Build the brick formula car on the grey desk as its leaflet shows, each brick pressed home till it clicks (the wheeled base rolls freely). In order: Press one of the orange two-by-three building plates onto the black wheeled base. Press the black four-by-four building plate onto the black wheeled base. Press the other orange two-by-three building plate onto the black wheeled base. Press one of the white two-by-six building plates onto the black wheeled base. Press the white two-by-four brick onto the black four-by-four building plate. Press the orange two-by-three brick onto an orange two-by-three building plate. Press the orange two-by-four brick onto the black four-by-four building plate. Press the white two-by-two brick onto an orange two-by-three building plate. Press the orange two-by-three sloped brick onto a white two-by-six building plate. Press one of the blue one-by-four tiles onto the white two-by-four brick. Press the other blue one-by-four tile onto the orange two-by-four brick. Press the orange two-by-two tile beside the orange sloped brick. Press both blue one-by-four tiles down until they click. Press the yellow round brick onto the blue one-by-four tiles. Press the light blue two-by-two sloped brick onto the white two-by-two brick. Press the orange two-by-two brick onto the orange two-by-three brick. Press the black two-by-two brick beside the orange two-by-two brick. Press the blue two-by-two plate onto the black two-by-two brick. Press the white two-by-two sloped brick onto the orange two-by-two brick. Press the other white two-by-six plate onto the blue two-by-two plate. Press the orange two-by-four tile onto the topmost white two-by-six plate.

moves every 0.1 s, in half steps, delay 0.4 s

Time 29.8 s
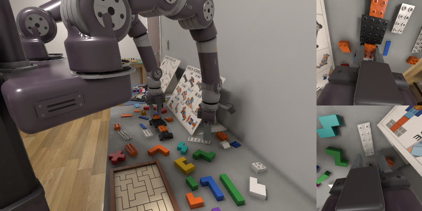C522 R552607417500600500534500594045e529488395 L495604460500600500405499468031e468484445

R496498501 L496498501
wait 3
R496504501 L497504500
R494512499 L496508498
R496522498 L499506498
R497526500 L499504498
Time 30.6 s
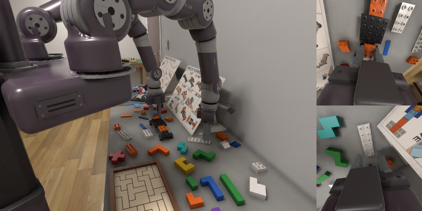C522 R552607417500600500534500594045e529488396 L495604461500600500405499468031e468484445

R497524500
R498516501
R499508498
hold
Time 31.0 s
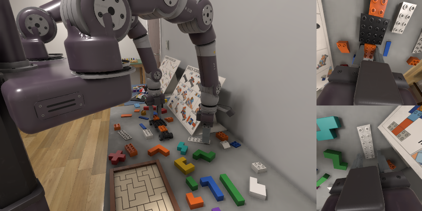C522 R551612417500600500534500594045e529492396 L495605460500600499405499468031e468485445

hold
R497498500
hold
hold
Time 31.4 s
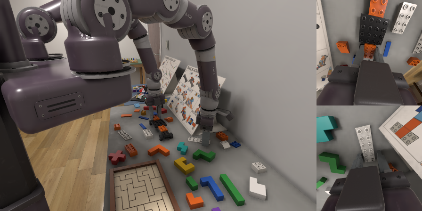C522 R551615417500600500534500594045e529495396 L495605460500600500405499468031e468485445

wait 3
R499498498500500500460
R499498498500500500460 L499500498
R497498500500500500460 L499504498
L499506498
L497506500
L498508501
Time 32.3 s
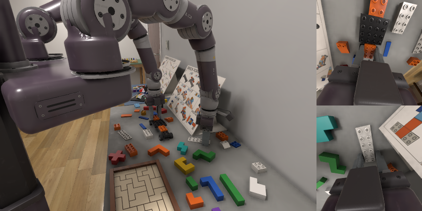C522 R551615417500600500534500594031e529495396 L495606460500600499405499468031e468485445

R500498500 L497514500
L494522499
L493532498503498500500
L492534496
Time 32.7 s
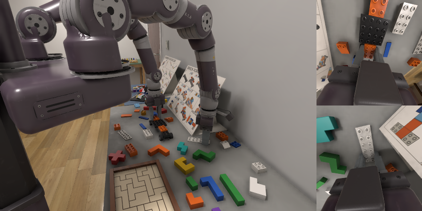C522 R551615417500600500534500594031e529495396 L495606460500600499405500469031e468486446

L492536496
hold
L494524499
L497512502
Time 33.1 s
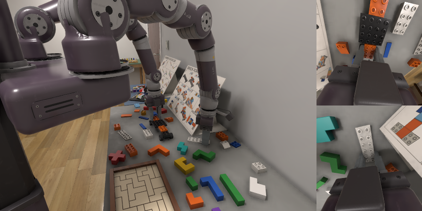C522 R551614417500600500534500594031e529495396 L495607460501600500405501468031e468487445

L498510501
L498508501
hold
hold
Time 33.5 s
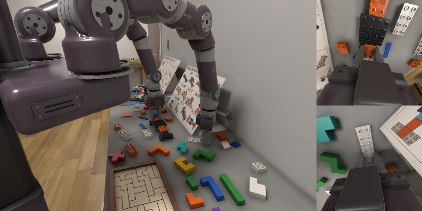C522 R551615417500600500534500594031e529495396 L495607460500600500405500468031e468487445

hold
hold
hold
L499502498
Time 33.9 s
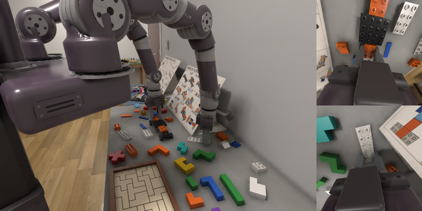C522 R551615417500600500534500594031e529495396 L495607460500600500405500468031e468487446

L499498498
L497496500
L497494500
L499494498500500500500
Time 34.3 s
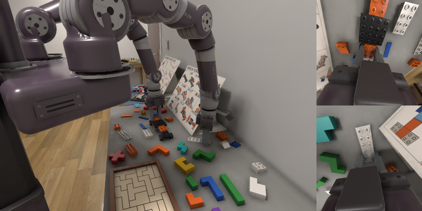C522 R551615417500600500534500594031e529495396 L495607460500600500405500468031e468486445

L499496498
hold
hold
hold
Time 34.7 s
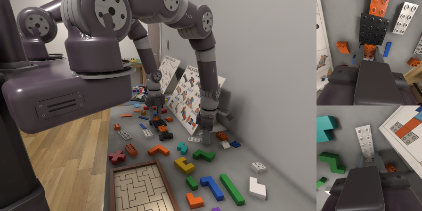C522 R551615417500600500534500594031e529495396 L495606460500600500405500468031e468486445

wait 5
L499498498
hold
L499498498
hold
L499502498
L498506497
L499506498
L498504501
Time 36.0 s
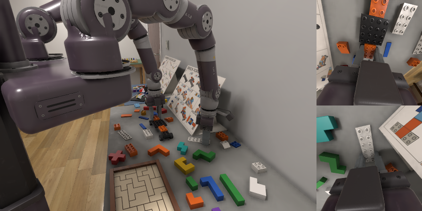C522 R551615417500600500534500594031e529495396 L495606460500600500405500468031e468486445

L497508500
L495516496
L492526496
L492532496
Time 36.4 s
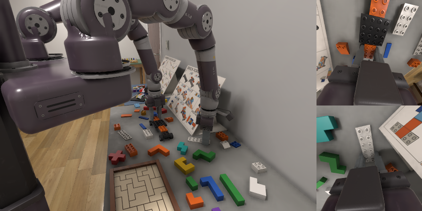C522 R551615417500600500534500594031e529495396 L495607460500600500405500468031e468487445

L490530497
L490526497
L494516499
L496504501
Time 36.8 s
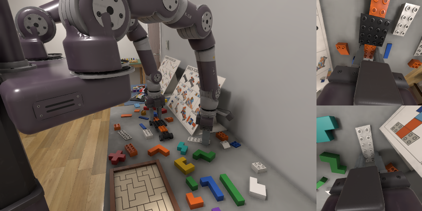C522 R551615417500600500534500594031e529495396 L495608460500600500405500468031e468488445

L497502500
hold
hold
hold
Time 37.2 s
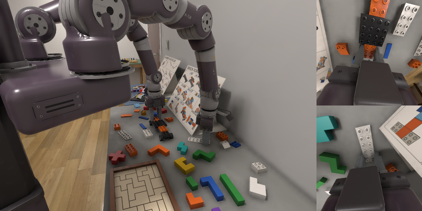C522 R551615417500600500534500594031e529495396 L495608460500600500405500468031e468487445

hold
hold
hold
L497502500500500500510
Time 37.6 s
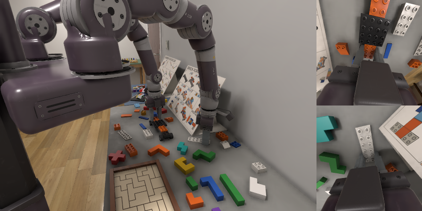C522 R551615417500600500534500594031e529495396 L495608460500600500405500468031e468487445

L497502500500500500508
hold
hold
hold
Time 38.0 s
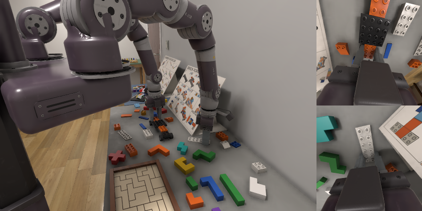C522 R551615417500600500534500594031e529495396 L495607460500600500405500468031e468487445

hold
R497480500 L499484498
R496462501500498500500 L497470500500498500500
R479448506500492500500 L483466498500486500500
R457442513500484500500 L469466496500470500500
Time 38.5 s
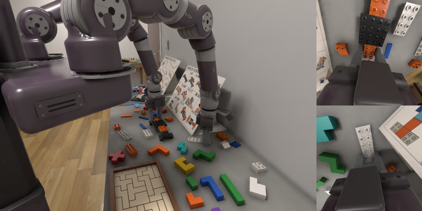C522 R551615417500600500534500594031e529495396 L495608460500600500405500468039e468488445

R433452521500470500500 L456476495500456500500
R414470525498456501500 L451488495500446500500
R409482529498450501500 L458494494498448501500
R409488529500450500500 L469496496498458501500
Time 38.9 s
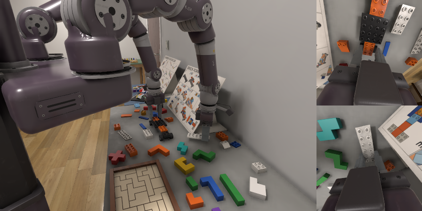C522 R548606418500600501530499595031e526484398 L493602460500600500408500461039e467480445

R411494528501450502500 L483498498500476500500
R417500526501452502500
R441510518501468502500 L498498497
R469520509501484502500
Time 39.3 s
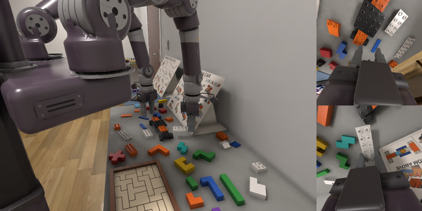C522 R530600424501600500498500600031e514477405 L484600459500600500429500429039e463476447

R487516502
R497508500
R499502498500500500500
R499498498
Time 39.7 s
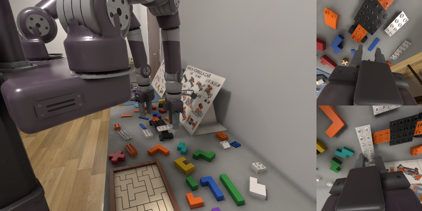C522 R515601429500600500469500595031e505478410 L482599459500600500434500425039e463476447

hold
hold
hold
hold
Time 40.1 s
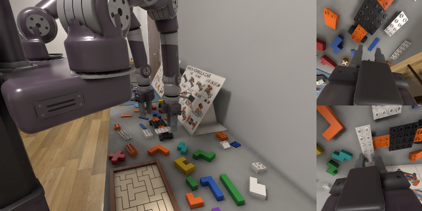C522 R514603429500600500468500595031e505479410 L482599458500600500434500425039e463476447

hold
R500500497 L502498499
hold
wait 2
R499498496
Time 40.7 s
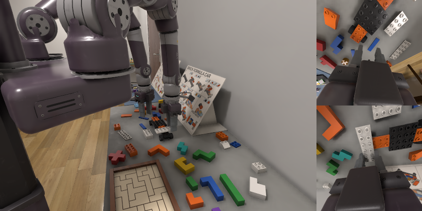C522 R515603429500600500468500595031e505479410 L483599459500600500434500425039e463476446

R500500493
R500504493
R498506497
R499504498
hold
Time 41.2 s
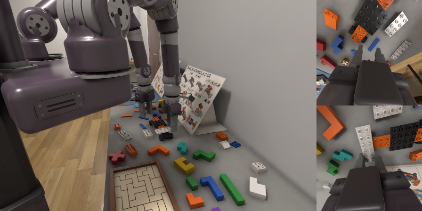C522 R515603428500600500468500595031e505479410 L483599459500600500434500425039e463476446

R499500498
hold
hold
hold
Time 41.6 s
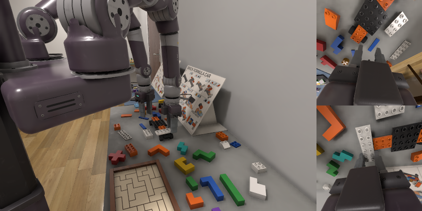C522 R515605428500600500468500595031e505480410 L483599459500600500434500425039e463476446

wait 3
R498500501
R498502501
hold
R499500498
R499502498
R499506498
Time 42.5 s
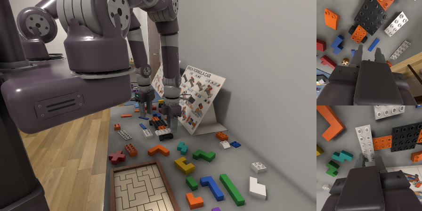C522 R515605428500600500468500595031e505481410 L483599459500600500434500425039e463476446

R499504498
R498502497
R498506497
R498510497
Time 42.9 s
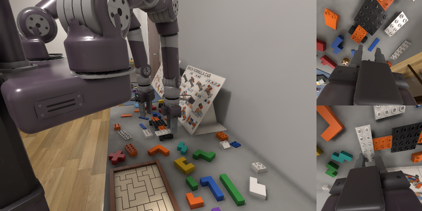C522 R515606428500600500468500595031e505482410 L483599458500600500434500425039e463476446

hold
hold
hold
R499502496
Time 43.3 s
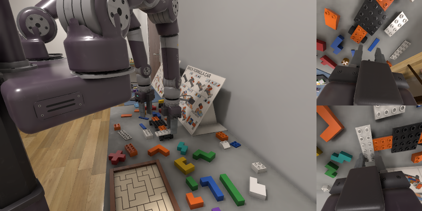C522 R515606429499600500468500595031e506482410 L483599458500600500434500425039e463476446

R499498496
R499494498
hold
hold
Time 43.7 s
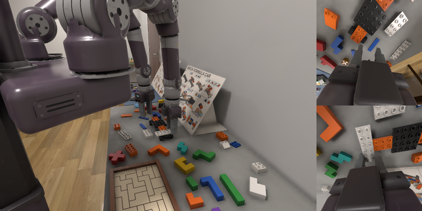C522 R515606429499600500468500595031e506482410 L483599458500600500434500425039e463476447

R499496498
hold
hold
hold
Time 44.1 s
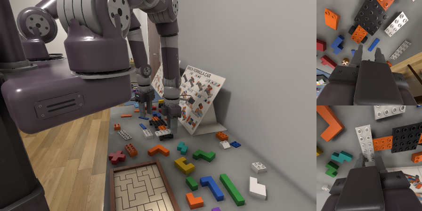C522 R515606428500600500468500595031e505482410 L483599459500600500434500425039e463476446

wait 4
R498500497
hold
R498504497
R499506498
hold
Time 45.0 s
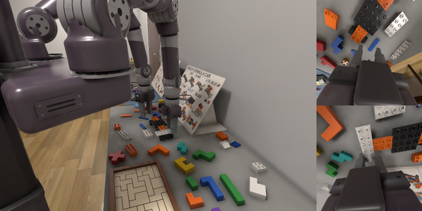C522 R515606428500600500468500595031e505482410 L483599459500600500434500425039e463476446

hold
hold
hold
R499500498
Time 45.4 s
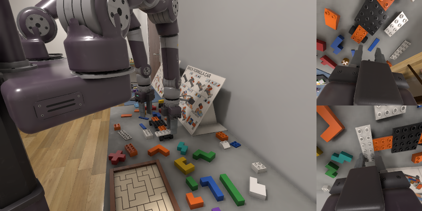C522 R514606428500600500468500595031e505482410 L483599458500600500434500425039e463476446

R499498498499500498510
R499498498499500498508
hold
hold
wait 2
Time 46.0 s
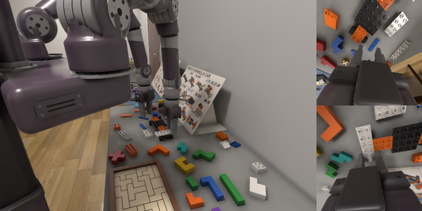C522 R514606428500600500468500595040e505482410 L483599459500600500434500425039e463476446

R499488498
R496478498
R488478497
R478484494500500500474
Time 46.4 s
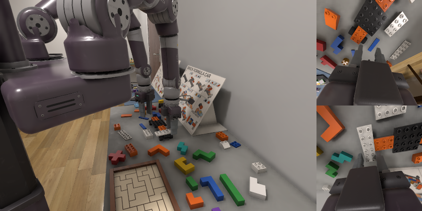C522 R514606428500600499468501595039e505482410 L483599459500600500434500425039e463476446

R468492491
R466498491
R476502491
R488506497
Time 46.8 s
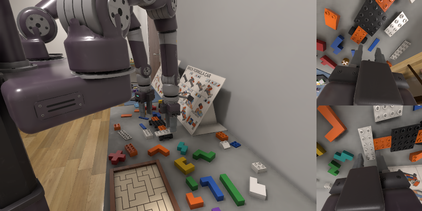C522 R512602428500600500468500595024e503478410 L483599458500600500434500425039e463476446

R495514496
R498518494
R497520492
R497524492
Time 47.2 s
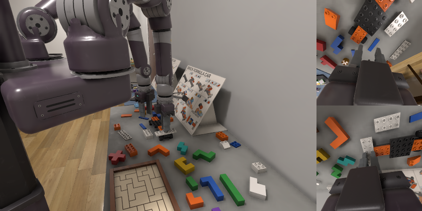C522 R507603427500600500468500595013e500478411 L483599459500600500434500425039e463476446

hold
R497522490498500501500
R498512494
R499500498 L500498500
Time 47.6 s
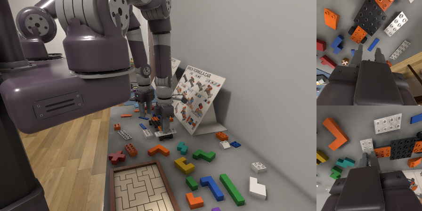C522 R507604427501600501468500595013e500480412 L482599458500600500434500425039e463476447

R499498498
hold
R499498498
hold
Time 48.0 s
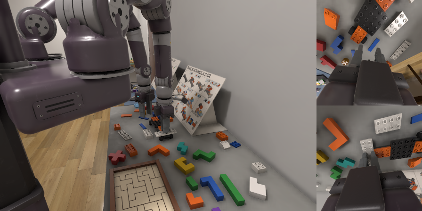C522 R507604426500600500468500595013e500479411 L483600459500600500434500425039e463476447

R502496499 L499500496500496500500
R508488494500506500500 L501502484500482500500
R520478487500516500500 L501504469500466500500
R542482476500538500500 L505504456500454500500
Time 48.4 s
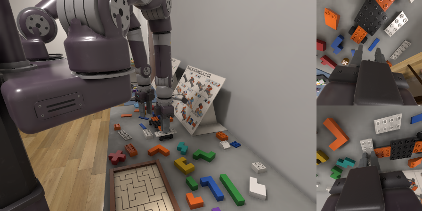C522 R507604426500600500468500595013e500479411 L483599459500600500434500425039e463476446

R561490468500556500532 L507504452500448500500
R574496469500564500500 L506504455500444500500
R576498475499564498500 L503504460500442500500
R577500479499564498500 L503506458500442500500
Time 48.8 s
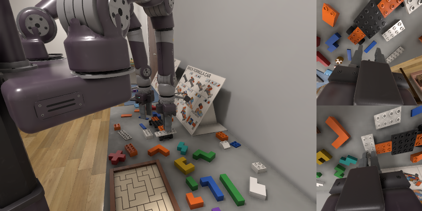C522 R512601424500600500482500598013e504476409 L483600453500600500453500412039e465476443

R579500485499564498500 L503508455500442500500
R578502491499564498500e525510483 L504512452500442500500e521510471
R580502497500566497500 L503516455499446498500
R580502502502564499500 L501520469499464498500
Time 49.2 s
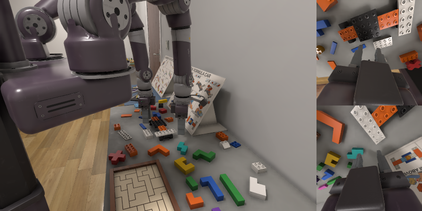C522 R529601418500600500531500595045e516477402 L485602444500600500494500400039e468477436

R579502508500562500500 L499524483500484500538
R578502516499562498500 L500518493500494500500
R576502520499558498500e529538495 L499506498e500508500
R575506526500538497500e526550498 Le504504505
